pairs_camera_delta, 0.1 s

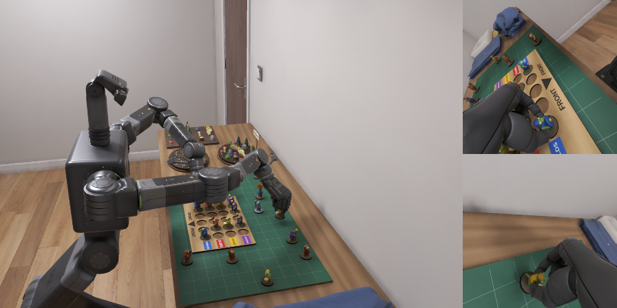R 191 217 1488, 1 91 40, 80 23 -55, 6, tips 15 31 124, 16 58 126, 6 44 70, -10 41 61, -22 39 56. L -137 207 1578, 4 91 42, -22 -40 89, 7, tips 15 -31 125, 16 -62 126, 6 -44 70, -10 -41 62, -21 -40 56. Base. Camera 875, -1 -91 -41

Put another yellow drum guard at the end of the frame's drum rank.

R: position x=-24 y=-18 z=-19 rotation rx=-1.2 ry=+1.0 rz=+1.5 grip=-6 thumb thumb_x=+1 thumb_y=+4 thumb_z=+0 index index_x=+0 index_y=-4 index_z=-1 middle middle_x=+0 middle_y=+0 middle_z=+1 ring ring_x=+0 ring_y=+0 ring_z=+0 little little_x=+0 little_y=+0 little_z=+0 | L: position x=+0 y=-7 z=-3 grip=+4 thumb thumb_x=+0 thumb_y=+2 thumb_z=+0 index index_x=+0 index_y=-2 index_z=+0 middle middle_x=+0 middle_y=+0 middle_z=+1 ring ring_x=+0 ring_y=+1 ring_z=+1 little little_x=+0 little_y=+0 little_z=+0 | base forward=+0 left=+0 turn_left=+0.0
